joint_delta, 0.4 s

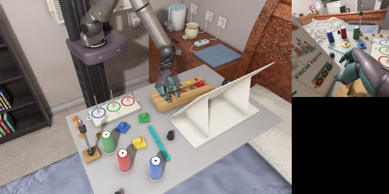R joints -16 47 12 104 89 -59 21, 607 66 99, 71 -1 -71, -1 -100 1, 23, tips 15 20 124, 15 74 126, 6 43 74, -10 40 66, -22 39 60. Torso joints 699. Base. Camera 1052 -483 754, -55 48 -68, 66 75 -1

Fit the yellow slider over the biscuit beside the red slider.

R606486432554357610556500t500500500i500500500m500500500r500500500l501500499 B500500500
